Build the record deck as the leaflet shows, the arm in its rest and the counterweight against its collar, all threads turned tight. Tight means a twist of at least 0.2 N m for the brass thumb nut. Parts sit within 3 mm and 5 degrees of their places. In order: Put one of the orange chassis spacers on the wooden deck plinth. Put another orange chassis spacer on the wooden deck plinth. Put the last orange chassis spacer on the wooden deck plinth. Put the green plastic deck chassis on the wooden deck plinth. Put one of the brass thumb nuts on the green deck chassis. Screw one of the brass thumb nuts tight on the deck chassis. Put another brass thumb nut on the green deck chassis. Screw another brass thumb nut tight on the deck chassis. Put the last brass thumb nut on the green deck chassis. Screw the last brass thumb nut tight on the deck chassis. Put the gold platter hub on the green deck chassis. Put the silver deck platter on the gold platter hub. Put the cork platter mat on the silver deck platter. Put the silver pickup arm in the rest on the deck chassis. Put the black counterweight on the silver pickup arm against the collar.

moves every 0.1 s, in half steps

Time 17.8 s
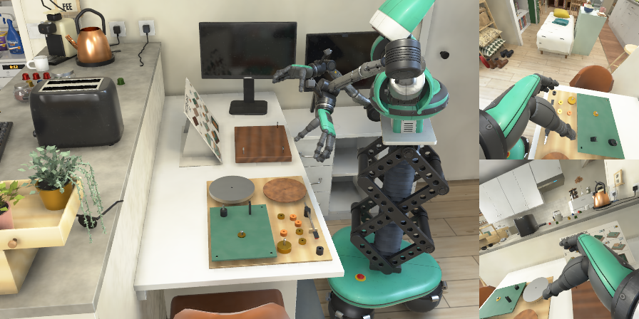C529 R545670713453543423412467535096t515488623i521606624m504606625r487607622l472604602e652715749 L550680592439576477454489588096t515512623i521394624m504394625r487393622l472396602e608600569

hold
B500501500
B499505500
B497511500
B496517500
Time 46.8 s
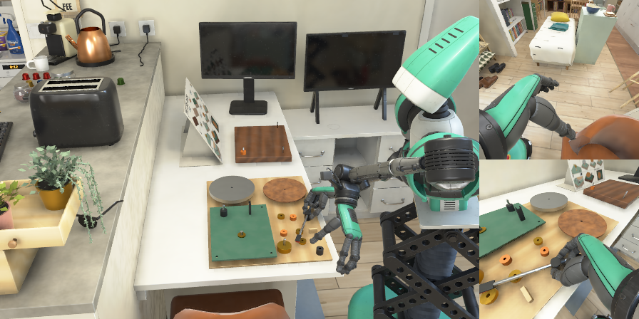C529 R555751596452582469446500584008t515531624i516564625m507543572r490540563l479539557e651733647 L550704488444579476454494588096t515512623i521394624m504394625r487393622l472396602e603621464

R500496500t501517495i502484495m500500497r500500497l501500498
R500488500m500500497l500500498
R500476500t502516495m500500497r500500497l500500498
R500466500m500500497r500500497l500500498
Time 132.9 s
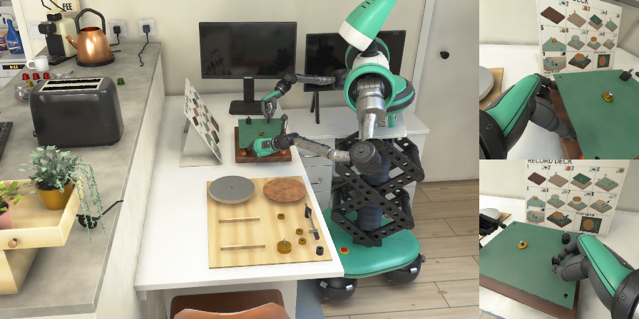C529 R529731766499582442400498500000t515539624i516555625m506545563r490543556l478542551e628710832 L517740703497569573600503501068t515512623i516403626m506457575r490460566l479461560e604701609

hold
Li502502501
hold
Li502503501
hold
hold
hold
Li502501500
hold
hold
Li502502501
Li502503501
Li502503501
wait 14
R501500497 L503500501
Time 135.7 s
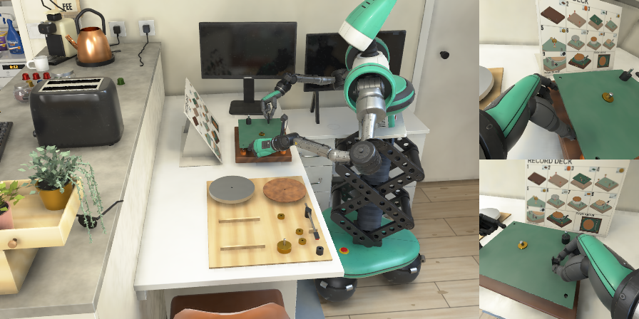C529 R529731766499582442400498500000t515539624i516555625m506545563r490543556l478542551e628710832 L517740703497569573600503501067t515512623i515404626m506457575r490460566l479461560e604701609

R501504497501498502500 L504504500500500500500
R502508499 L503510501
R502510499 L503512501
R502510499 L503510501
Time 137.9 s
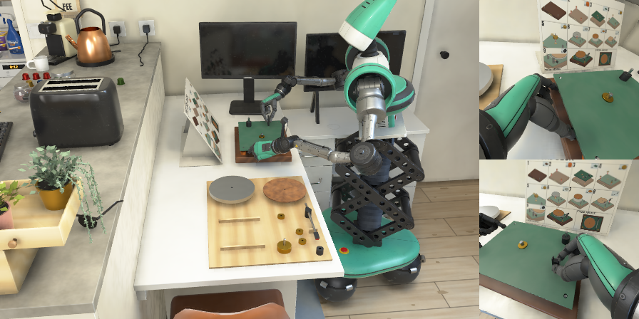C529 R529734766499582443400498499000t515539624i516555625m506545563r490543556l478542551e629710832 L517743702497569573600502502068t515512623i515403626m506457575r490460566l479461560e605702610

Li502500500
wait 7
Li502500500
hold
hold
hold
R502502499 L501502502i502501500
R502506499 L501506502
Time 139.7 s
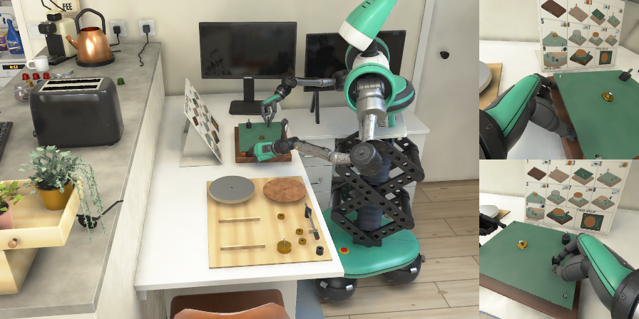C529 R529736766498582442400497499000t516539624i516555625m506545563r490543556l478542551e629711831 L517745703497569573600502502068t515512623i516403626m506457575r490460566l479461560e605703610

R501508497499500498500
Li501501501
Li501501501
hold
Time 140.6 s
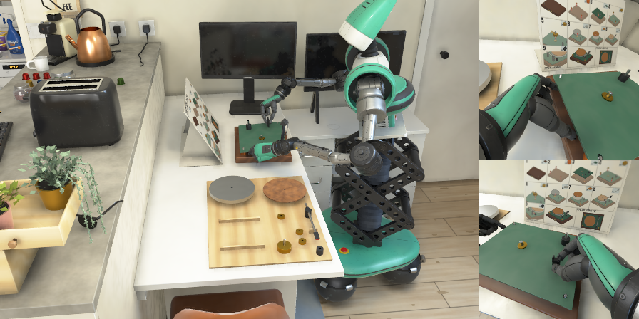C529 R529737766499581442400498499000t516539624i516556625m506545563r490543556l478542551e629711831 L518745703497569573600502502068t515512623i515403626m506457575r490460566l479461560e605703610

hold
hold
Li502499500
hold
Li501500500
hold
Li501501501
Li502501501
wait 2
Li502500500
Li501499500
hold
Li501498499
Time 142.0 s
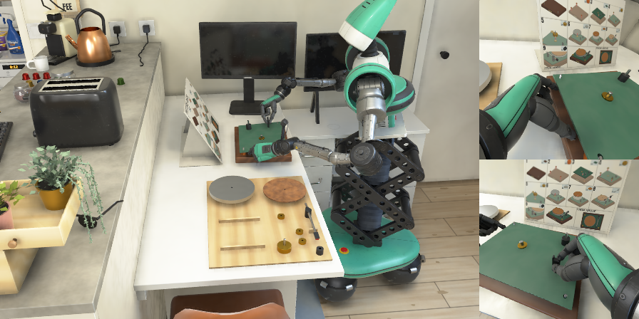C529 R529737766499581442400498499000t516539624i516556625m506545563r490543556l478542551e629711831 L517745703497569573600502502068t515512623i515403626m506457575r490460566l479461560e605703610

Rt504530485i507469482
hold
Li502498500
Li502500501
hold
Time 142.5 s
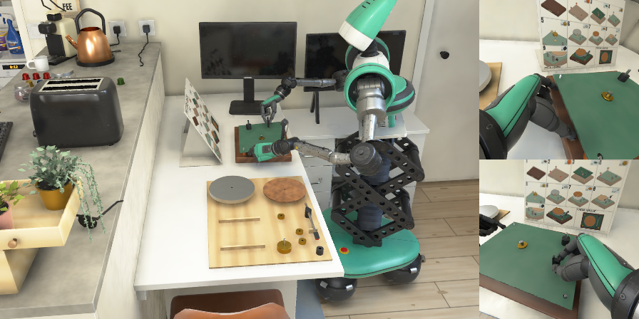C529 R529737766499581442400498499000t516539624i516556625m506545563r490543556l478542551e629711831 L518745703497569573600502502068t515512623i515402626m506457575r490460566l479461560e605703610

hold
hold
Li501499499
hold
Li501498499
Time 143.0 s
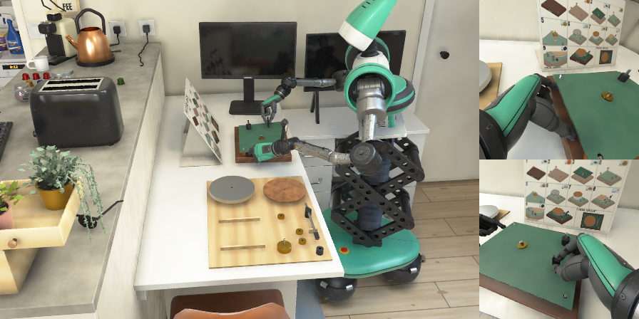C529 R529737766499581442400498499000t516539624i516556625m506545563r490543556l478542551e629711831 L517745703497569573600502502067t515512623i515403626m506457575r490460566l479461560e605703610

hold
Li501500501
Li502501501
Li502500500
hold
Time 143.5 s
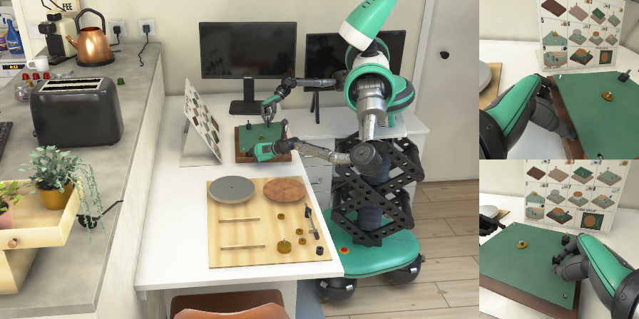C529 R529737766499581442400498499000t516539624i516556625m506545563r490543556l478542551e629711831 L517745703497569573600502502067t515512623i515404626m506457575r490460566l479461560e605703610

hold
hold
Li501501501
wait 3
Li502500500
Li502499500
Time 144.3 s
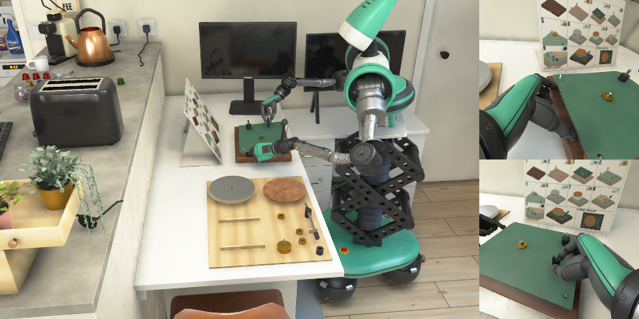C529 R529737766499581442400498499000t516539624i516556625m506545563r490543556l478542551e629711831 L517745702497569573600502502067t515512623i515404626m506457575r490460566l479461560e605703610

hold
Li502498500
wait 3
Li501498499
hold
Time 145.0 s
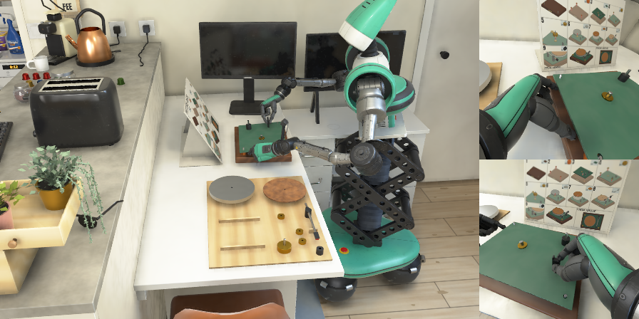C529 R529737766499581442400498499000t516539624i516556625m506545563r490543556l478542551e629711831 L518745703497569573600502502068t515512623i516402626m506457575r490460566l479461560e605703610

Li501497499
Li502497499
Rt503530485i507468482
Li502498500
Li502500500
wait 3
Li501500501
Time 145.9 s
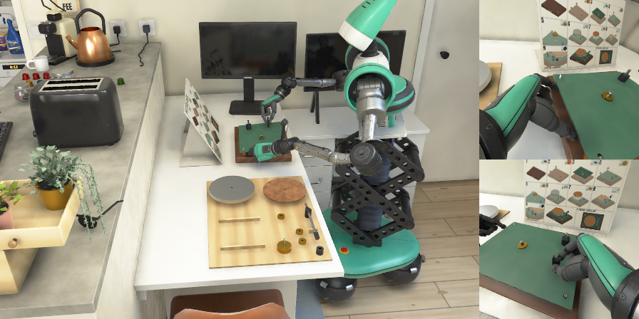C529 R529737766499581442400498499000t515539624i516556625m506545563r490543556l478542551e629711831 L517745703497569573600502502068t515512623i516403625m506457575r490460566l479461560e605703610

Li501501501
Li501502501
Li502502501
hold
hold
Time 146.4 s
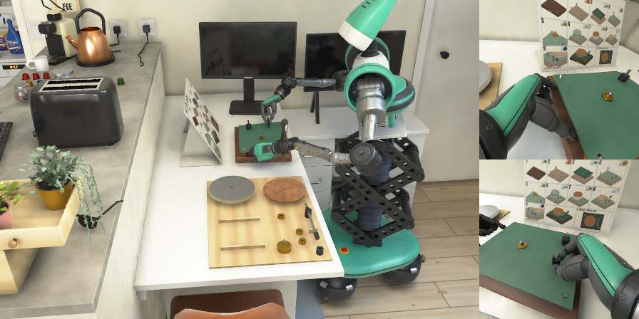C529 R529737766499581442400498499000t515539624i516555625m506545563r490543556l478542551e629711831 L517745702497569573600502502067t515512623i515403626m506457575r490460566l479461560e605703610

Li502501500
Li502500500
Li502499500
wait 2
Li501499500
hold
Li501498499
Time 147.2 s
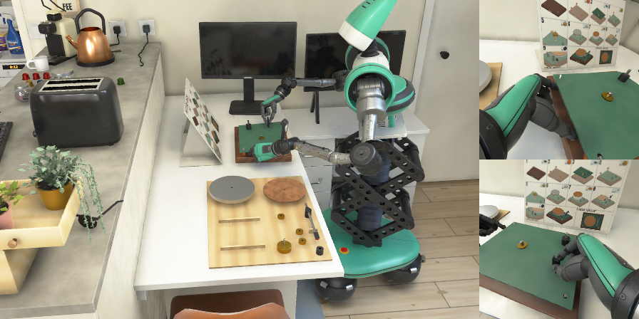C529 R529737766499581442400498499000t515539624i516556625m506545563r490543556l478542551e629711831 L518745702497569573600502502068t515512623i515402626m506457575r490460566l479461560e605703610

Li502498499
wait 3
Li502499500
Li502500500
hold
Li501501501
hold
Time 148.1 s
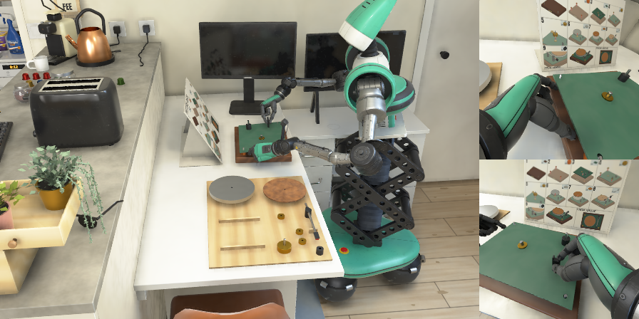C529 R529737766499581442400498499000t515539624i516556625m506545563r490543556l478542551e629711831 L518745703497569573600502502068t515512623i515403625m506457575r490460566l479461560e605703610

Li501502501
Li502501500
hold
hold
hold
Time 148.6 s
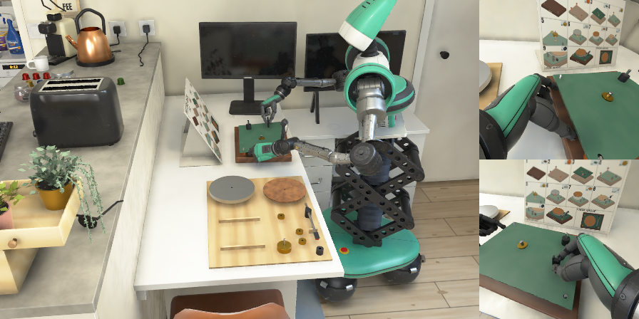C529 R529737766499581442400498499000t515539624i516556625m506545563r490543556l478542551e629711831 L517745702497569573600502502067t515512623i515403626m506457575r490460566l479461560e605703610

hold
R502502496501498502500
R503498498500500504500
R503496498500500504500 Li502501501
R502494496500500504500
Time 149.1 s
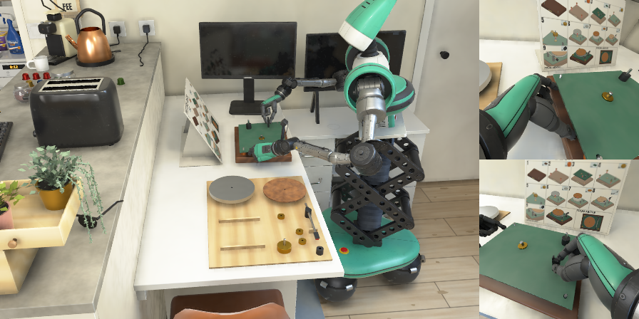C529 R529736766497581442400496500000t515539624i516555625m506545563r490543556l478542551e630711831 L517746702497569573600502502067t515512623i516403626m506457575r490460566l479461560e605703610

hold
R502496499
Li502501500
hold
Li501500500
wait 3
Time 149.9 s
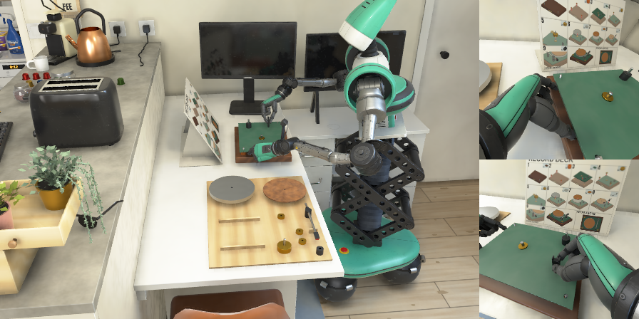C529 R529736766496582442400495499000t515539624i516556625m506545563r490543556l478542551e630711832 L517745702497569573600502502068t515512623i515403626m506457575r490460566l479461560e605703610

Li502500500
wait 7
Rt503529486i507467481
Li501501500
hold
hold
Li501502501
hold
Li502502501
hold
hold
Li502501500
hold
hold
hold
hold
hold
hold
Li501502501
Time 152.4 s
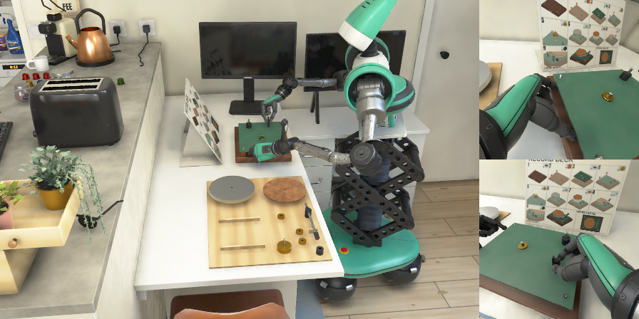C529 R529736766496582442400495499000t515539624i516555625m506545563r490543556l478542551e630711831 L517745702497569573600502502067t515512623i516404626m506457575r490460566l479461560e605703610

R500500500499498503500 L501500502
R502502499 L503502501
R502502499499500503500 L503502501
R502500499500500504500 L503502501i502501500
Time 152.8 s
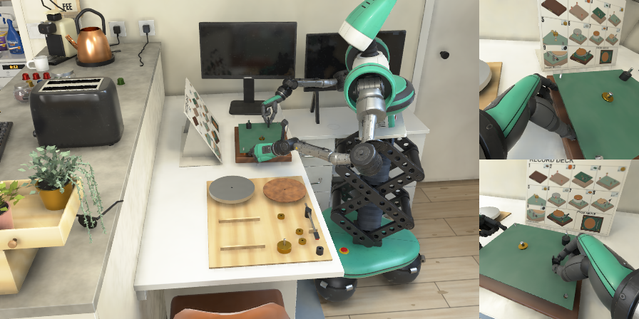C529 R529737766495581442400493499000t515539624i516555625m506545563r490543556l478542551e631711831 L517746702497569573600502502067t516512623i515404626m506457575r490460566l479461560e605703610

hold
Li502500500
R499498498
hold
hold
Lt498500500
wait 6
Lt497500500
hold
hold
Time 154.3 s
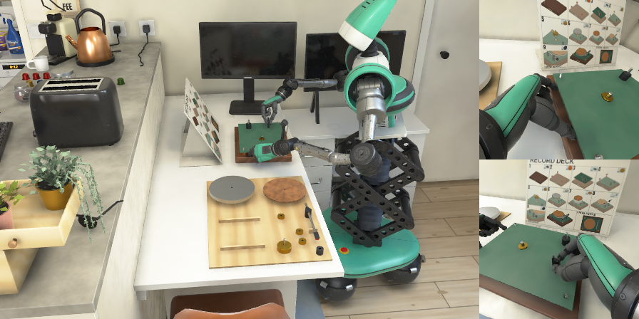C529 R529737766494581442400492499000t515539624i516555625m506545563r490543556l478542551e631711831 L518746702497569573600502502067t516512623i515403626m506457575r490460566l479461560e605703610

Li502502501
hold
hold
hold
Lt497499500i502501500
hold
Li502500500
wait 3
Lt497499499
hold
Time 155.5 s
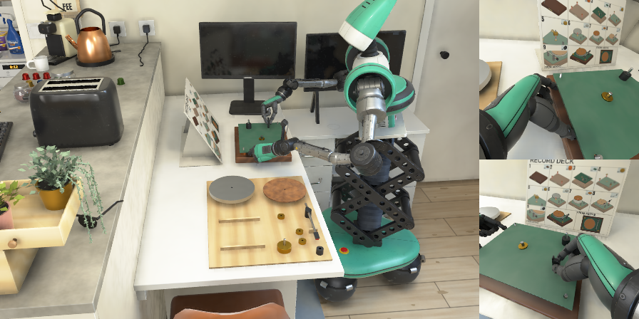C529 R529737766494581442400492499000t515539624i516555625m506545563r490543556l478542551e631711831 L518746702498569573600502502068t515512623i516403626m506457575r490460566l479461560e605703610

hold
Lt497497500
Lt497496501
Lt497494502
Lt497493502
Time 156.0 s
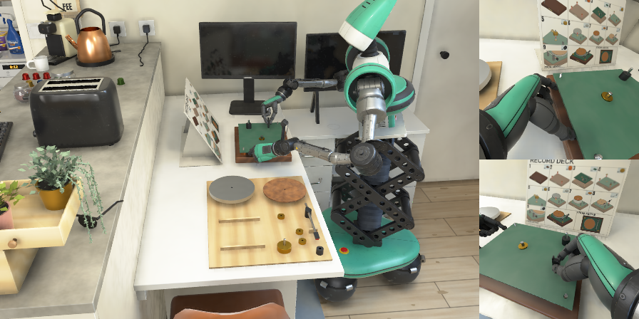C529 R529737766494581442400492499000t515539624i516555625m506545563r490543556l478542551e631711831 L518746702498569573600502502068t515512622i516402626m506457575r490460566l479461560e605703610

Rt502520492i504477489 L502502499t497492502
Rt501505498i501494498 L500500493t497493501
Rt500499500i500501500 L499500487t497495501i501502501
Rt500499500i499501500 L498500482t497498500
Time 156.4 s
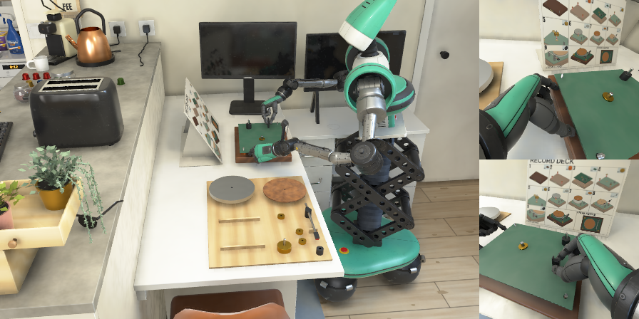C529 R529737765494581442400492499000t515537624i516557626m506545563r490543556l478542551e631711831 L518746701498569573600502501062t516507624i517403626m506457575r490460566l479461560e605701609

Rt500499500i499502500 L499500484i500501500
Rt500498500i499502500 Li499494498
Rt500493500i499507500m500500502r500499502l500499501 Li499491498
Rt500487500i499512500m500498506r500497503l501497503 Li499491498
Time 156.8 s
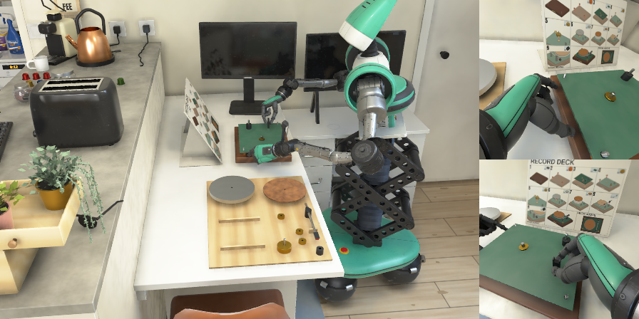C529 R529737765494581442400492499006t515533624i515561626m506545564r490542557l478541551e631711831 L518746699497569573600502501065t516507623i516397625m506457575r490460566l479461560e605700608

Rm500499504r500499505l501498505
Rm500499507r500499503
Rm500501504r500501505l500500503
Rm500501504r500499505l500501503
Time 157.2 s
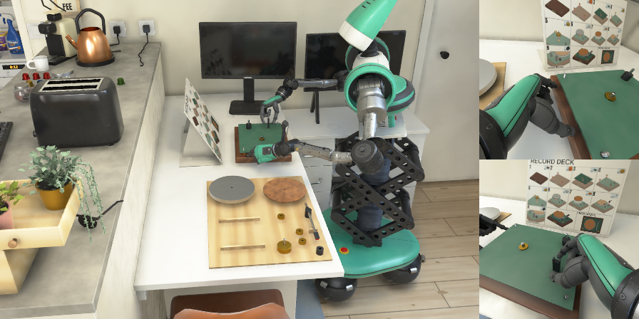C529 R529737765494581442400492499019t515523624i515571626m507544571r490541562l479539556e631711831 L518746699497569573600502501066t516507623i516396624m506457575r490460566l479461560e605699608

Rm500500502r500499505l500500503
Rm500500502
hold
Rm500500502l500500501
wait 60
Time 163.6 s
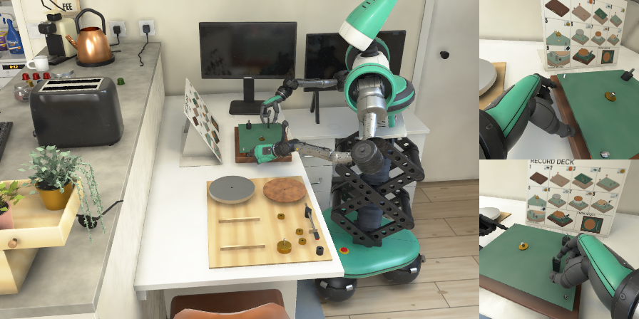C529 R529737765494581442400492499020t514523624i515571626m507544574r490540566l478539559e631711831 L518746699497569573600502501066t516507623i516396624m506457575r490460566l479461560e605699608

R500490504 L499492494
R500478507 L500480488
R498460515500502500500 L498464482t501503500
R494448525497508499500 L500456481t502505500
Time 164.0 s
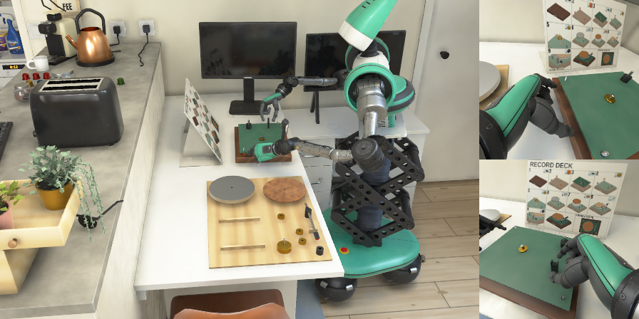C529 R529732767494581442400492499020t514523624i515571626m507544574r490540566l478539559e631710833 L517742697497569573600502502066t513508623i516396624m506457575r490460566l479461560e605695606

R487444536496518500500 L499460487
R481446542494526501500 L500472493
R480446543492530503500 L501484497
R480444540491534501500
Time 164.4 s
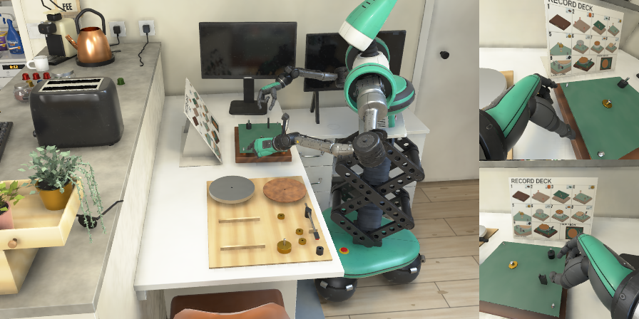C529 R525720775483579441402491517020t514523624i515571626m507544574r490540566l478539559e632707835 L517736695497569573600502501071t515512623i516396624m506457575r490460566l479461560e604689603

R481442538491536501500
R481440533490536504500
R482438532490536504500
R484436531491536501500
